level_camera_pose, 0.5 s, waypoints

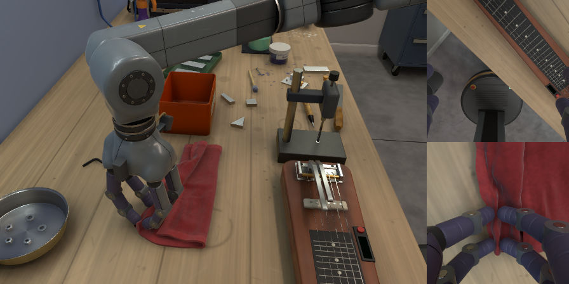R -111 483 415, 0 100 0, 92 0 -39, 3, tips 22 -13 176, 22 9 176, -22 11 176, -22 -13 176. L 265 229 102, 0 100 0, -64 0 77, 151, tips 22 88 176, 22 -88 176, -22 -88 176, -22 88 176. Camera 504, 1 62 79, 100 -1 0
R472621354500600500592500461003t500500500i500500500m500500500r500500500 L566557276500600500436500577151t500500500i500500500m500500500r500500500

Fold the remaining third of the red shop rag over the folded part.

R473619353499600500593501462000t500505499i500495499m500492500r500506499
